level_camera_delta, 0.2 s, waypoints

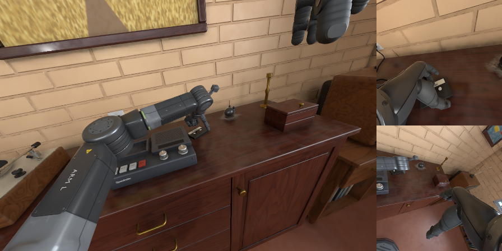R 134 -6 164, 0 100 0, 50 0 87, 96, tips 15 -12 123, 21 106 124, 4 106 125, -13 107 122, -28 104 102. L 19 309 573, 26 94 22, 64 0 -77, 54, tips 15 1 124, 15 -94 126, 6 -44 74, -10 -40 66, -21 -39 59. Camera 342, -7 46 88, 99 15 0

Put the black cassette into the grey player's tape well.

R500500500500500500500 L499519500500501500491t500492501i500505500m499500500r500501500l500499500
